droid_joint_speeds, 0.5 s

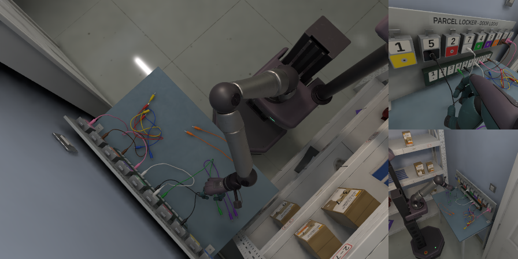R joints 16 54 55 109 67 -63 -19, 586 158 171, 37 29 -88, 65 -76 2, 9, tips 18 30 107, 18 64 107, 6 43 74, -10 40 66, -21 39 60. Torso joints 747. Base. Camera 570 37 1497, -10 -11 -99, -74 68 0

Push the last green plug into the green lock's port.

[0.03, 0.57, -0.23, -0.17, -1.02, 0.50, -0.02, 0.91, 0.000, 0.000, 0.000, 0.000, 0.000, 0.000, 0.000, 0.000, 0.000, 0.000, 0.000, 0.000, 0.000, 0.000, 0.000, -0.002, 0.000, 0.000, 0.000]
